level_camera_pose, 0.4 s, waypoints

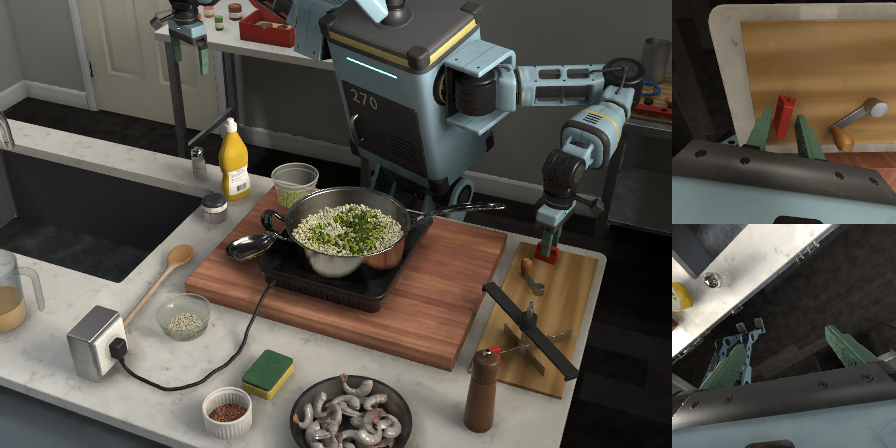R -402 903 2090, 0 100 0, -70 0 71, 110. L 487 1107 1511, -1 100 -1, -60 -1 -80, 33. Base. Camera 1152, 0 57 82, 100 0 0
R399726773500600500430500571110 L622777628499600499440499420033 B500500500

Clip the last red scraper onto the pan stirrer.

L622777628499600499440499420000
